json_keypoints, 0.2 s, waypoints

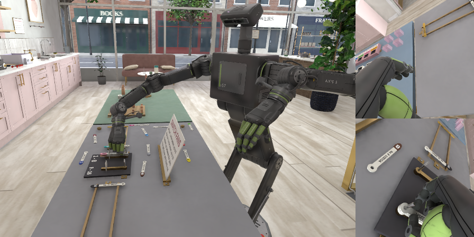R 582 -227 23, 0 0 -100, 51 86 0, 1, tips 18 34 107, 19 57 108, 7 44 67, -10 42 60, -21 40 54. L 429 369 261, 0 0 -100, -98 19 0, 96, tips 15 12 123, 21 -106 124, 4 -106 125, -13 -107 122, -28 -104 102. Base. Camera 1030 744 561, -60 -74 -32, -78 62 2
{"right": {"points": [581.7, -227.4, 143.2, 576.7, -235.9, 23.2, 587.5, -217.9, 23.3], "thumb": [17.5, 34.4, 106.6], "index": [19.1, 57.1, 107.8], "middle": [6.7, 43.7, 66.9], "ring": [-9.7, 41.6, 59.8], "little": [-21.4, 40.5, 54.3]}, "left": {"points": [429.3, 369.6, 380.9, 372.5, 380.3, 260.8, 486.4, 358.2, 261.0], "thumb": [15.0, 12.0, 123.1], "index": [21.1, -105.7, 124.2], "middle": [4.0, -106.2, 125.3], "ring": [-12.5, -106.9, 121.5], "little": [-28.1, -104.4, 102.2]}, "base": [0.0, 0.0, 0.000]}

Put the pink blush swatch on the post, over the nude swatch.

{"right": {"points": [581.9, -227.1, 141.1, 577.5, -235.9, 21.0, 587.9, -218.7, 21.1], "thumb": [17.5, 35.4, 106.6], "index": [19.1, 56.1, 107.8], "middle": [6.7, 43.7, 66.8], "ring": [-9.9, 41.0, 59.5], "little": [-20.5, 40.1, 55.1]}, "left": {"points": [429.5, 369.7, 380.7, 372.6, 380.4, 260.7, 486.5, 358.3, 260.8]}, "base": [0.0, 0.1, 0.000]}
